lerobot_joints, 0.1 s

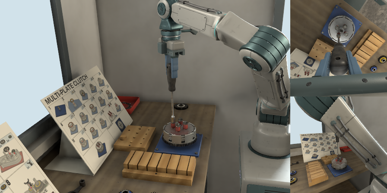R joints 101 -48 62 102 42 101 104, 422 66 1106, 0 0 -100, -61 79 0, 31. Torso joints 412. Base. Camera 230 1056 1402, 27 -90 -35, -96 -26 -6
{"j1.pos": 100.7, "j2.pos": -47.6, "j3.pos": 61.9, "j4.pos": 102.1, "j5.pos": 42.0, "j6.pos": 101.5, "j7.pos": 103.6, "grip.pos": 29, "t1.pos": 412.4, "forward.pos": 0.0, "left.pos": 0.0, "turn_left.pos": 0.0}

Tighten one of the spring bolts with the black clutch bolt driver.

{"j1.pos": 100.5, "j2.pos": -47.1, "j3.pos": 62.1, "j4.pos": 101.8, "j5.pos": 41.6, "j6.pos": 101.3, "j7.pos": 102.6, "grip.pos": 19, "t1.pos": 412.6, "forward.pos": -0.1, "left.pos": 0.0, "turn_left.pos": 0.0}
